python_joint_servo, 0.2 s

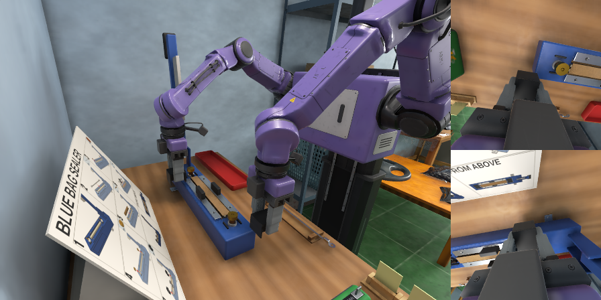R joints 121 1 25 66 -5 -72 46, 610 -118 900, -1 -1 -100, 0 -100 1, 41. L joints 144 2 12 104 0 -48 31, 500 179 897, 1 0 -100, 0 -100 0, 41. Torso joints 704. Base. Camera 788 493 1231, -46 -81 -37, -87 49 3
right.servo_j([2.120, 0.017, 0.438, 1.148, -0.089, -1.260, 0.798])
right.gripper.move(0.041)
left.servo_j([2.510, 0.029, 0.207, 1.808, 0.003, -0.838, 0.534])
left.gripper.move(0.041)
torso.move(0.704)
base.move(0.000, 0.000, 0.000)

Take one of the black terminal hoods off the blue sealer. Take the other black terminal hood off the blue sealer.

right.servo_j([1.937, -0.051, 0.428, 0.940, -0.093, -1.256, 0.777])
right.gripper.move(0.031)
left.servo_j([2.441, 0.059, 0.163, 1.881, -0.099, -0.679, 0.493])
left.gripper.move(0.001)
torso.move(0.705)
